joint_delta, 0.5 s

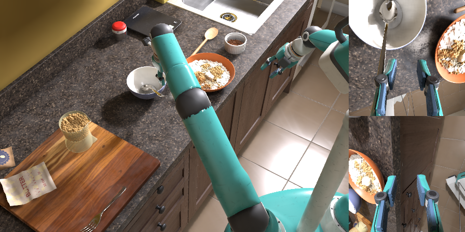R joints -10 41 76 1 43 46, 646 -69 996, 33 39 -86, -55 -66 -51, 34. L joints 6 40 51 -15 75 23, 636 318 1042, 21 -7 -98, 46 -87 16, 34. Torso joints 523. Camera -437 475 2088, 64 -11 -76, -18 -98 -2

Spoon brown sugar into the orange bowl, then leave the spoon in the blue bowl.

R500500501500499500500 L508399745638287606501
